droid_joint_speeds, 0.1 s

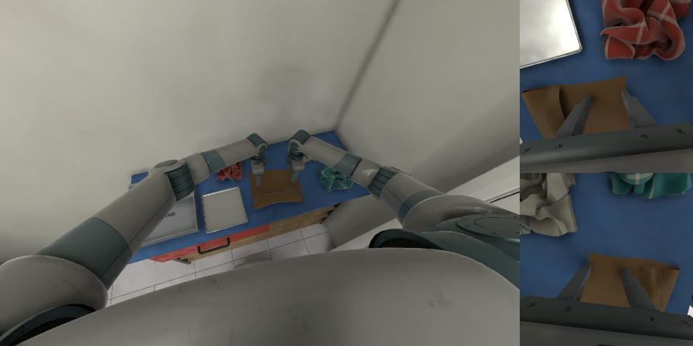R joints 34 34 -54 84 47 -83 -48, 573 -278 794, -1 0 -100, -100 8 1, 63. L joints 54 -5 -88 53 57 -74 -30, 591 -99 795, 0 0 -100, 100 -3 0, 64. Torso joints 900. Base. Head -12 58. Camera 124 -17 1610, 51 -11 -85, -21 -98 0

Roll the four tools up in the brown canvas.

[0.00, 0.00, 0.00, 0.00, 0.00, 0.00, 0.00, 0.51, -0.01, -0.01, 0.00, -0.06, 0.00, 0.03, -0.04, 0.50, 0.000, 0.000, 0.000, 0.00, 0.00, 0.00]
